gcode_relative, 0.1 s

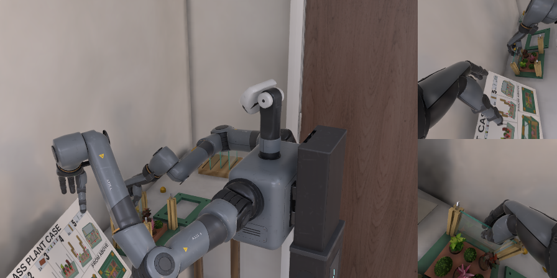R 521 104 126, 6 21 -98, 99 10 9, 3, tips 17 37 124, 24 58 125, 6 57 125, -14 42 56. L 450 399 333, 1 -1 -100, -76 64 -1, 96, tips 17 13 122, 29 -106 123, 6 -107 125, -18 -107 121. Camera -452 1290 1015, 44 -81 -39, -88 -47 -3

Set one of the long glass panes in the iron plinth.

T1 G91 G1 X-0.2 Y-0.8 Z8.1 A0.0 B0.0 C0.0 S15.0
T1 M100 (thumb) 0.0 -2.6 0.0
T1 M100 (index) 0.5 1.9 0.0
T1 M100 (middle) 0.0 1.9 0.0
T1 M100 (ring) -0.1 -1.0 3.0
